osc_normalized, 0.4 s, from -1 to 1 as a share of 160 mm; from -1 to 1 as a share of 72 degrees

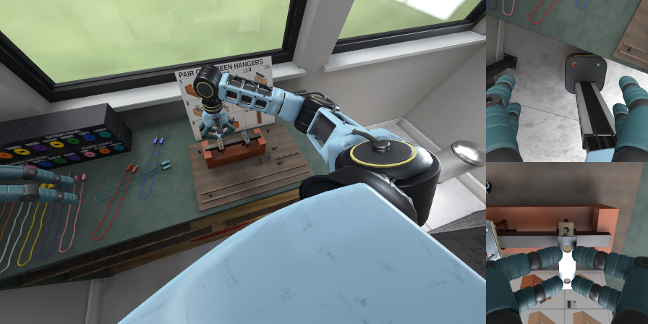R 498 -210 147, 0 0 -100, 32 95 0, 8, tips 19 -11 109, 19 12 109, -19 12 109, -19 -12 109. L 361 199 379, 0 0 -100, 0 -100 0, 112, tips 19 66 131, 19 -66 131, -19 -66 131, -19 66 131. Base. Head -36 58. Camera 109 -40 631, 42 -31 -85, -59 -81 0

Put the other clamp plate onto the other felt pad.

[-0.011, 0.001, -0.124, 0.005, 0.006, 0.000, 1.00, 0.000, 0.000, 0.000, 0.000, 0.000, 0.000, 0.000, 0.000, 0.000, 0.000, 0.000, 0.000, 0.000, 0.000, 0.000, 0.000, 0.000, 0.000, -1.00, 0.000, 0.000, 0.000, 0.000, 0.000, 0.000, 0.000, 0.000, 0.000, 0.000, 0.000, 0.000, 0.000, 0.000, 0.000, 0.000, 0.000]
